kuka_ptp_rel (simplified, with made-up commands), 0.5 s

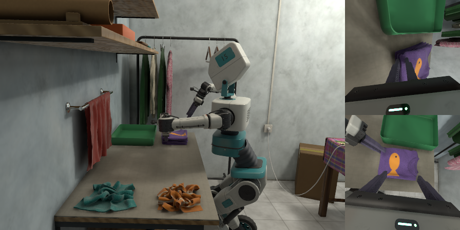R joints 129 69 -100 137 -85 82 50, 396 -228 924, 47 9 -88, 32 -95 7, 110. L joints 85 31 -93 100 -93 43 92, 505 -57 779, 21 -64 -74, 33 -66 67, 20. Torso joints 198. Base. Camera -219 1709 1349, 35 -91 -20, -93 -36 3

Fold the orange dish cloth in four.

R: PTP_REL {A1 -0.03, A2 -2.72, A3 0.04, A4 -1.29, A5 0.85, A6 1.34, A7 5.92}
L: PTP_REL {A1 0.36, A2 -0.17, A3 0.26, A4 -0.07, A5 0.31, A6 0.37, A7 0.09}
L: GRIP(19.5)
